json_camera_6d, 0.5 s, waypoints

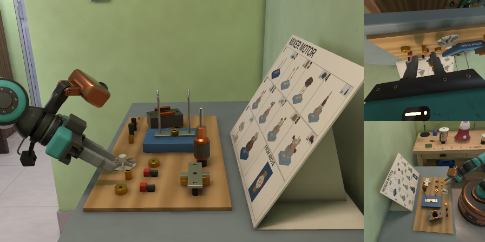R -148 82 736, 79 50 36, -22 -32 92, 33. Camera 379, -3 -94 -34
{"arm": {"position": [-0.148, 0.082, 0.736], "rotation": [-0.579, 0.802, 0.147, -0.216, -0.325, 0.921], "gripper": 0.033}}

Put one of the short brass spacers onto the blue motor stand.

{"arm": {"position": [-0.123, 0.102, 0.756], "rotation": [-0.564, 0.812, 0.149, -0.224, -0.324, 0.919], "gripper": 0.034}}
